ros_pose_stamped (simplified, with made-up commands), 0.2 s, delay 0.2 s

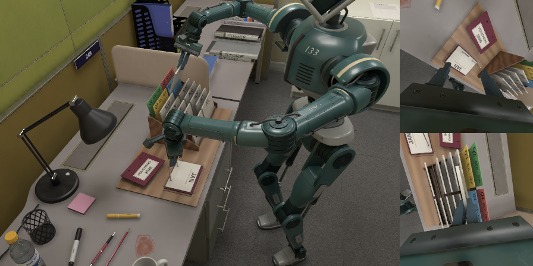R 465 -357 307, 42 12 -90, 81 -50 31, 5. L 606 76 229, 8 -34 -94, -3 -94 33, 70. Base. Camera 703 883 1047, -18 -72 -67, -96 26 -2
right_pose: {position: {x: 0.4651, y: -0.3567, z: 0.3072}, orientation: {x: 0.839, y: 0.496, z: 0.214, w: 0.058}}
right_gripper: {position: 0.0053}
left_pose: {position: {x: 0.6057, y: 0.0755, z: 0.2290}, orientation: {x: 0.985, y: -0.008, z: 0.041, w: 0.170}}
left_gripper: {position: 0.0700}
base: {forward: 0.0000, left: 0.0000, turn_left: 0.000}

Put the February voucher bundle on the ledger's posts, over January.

right_pose: {position: {x: 0.4691, y: -0.2630, z: 0.2842}, orientation: {x: 0.799, y: 0.503, z: 0.278, w: 0.179}}
right_gripper: {position: 0.0004}
left_pose: {position: {x: 0.6057, y: 0.0759, z: 0.2292}, orientation: {x: 0.985, y: -0.008, z: 0.041, w: 0.170}}
base: {forward: -0.0001, left: 0.0002, turn_left: 0.000}
